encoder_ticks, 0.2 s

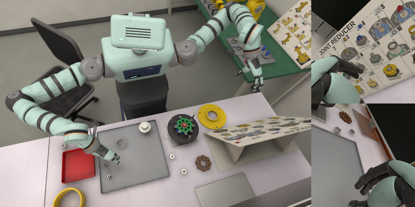R joints 80 89 -50 123 108 -62 28, 532 -205 96, 2 2 -100, 70 71 3, 19, tips 13 24 104, 20 55 105, 6 55 105. L joints 105 143 -56 133 130 -90 71, 380 424 242, 0 0 -100, -93 -36 0, 81, tips 13 10 103, 18 -89 104, 3 -90 105. Torso joints 83. Base. Camera 732 -69 832, -49 12 -86, 23 97 1
2963,3065,1480,3444,3272,1343,2368,19,13,24,104,20,55,105,6,55,105,3238,3673,1409,3563,3528,1028,2850,81,13,10,103,18,-89,104,3,-90,105,83,0,0,2048

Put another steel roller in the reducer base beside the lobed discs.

2913,3117,1488,3414,3308,1377,2280,19,13,23,104,20,56,105,6,55,105,3238,3672,1409,3563,3527,1028,2851,81,13,10,103,18,-89,104,3,-90,105,83,0,0,2048
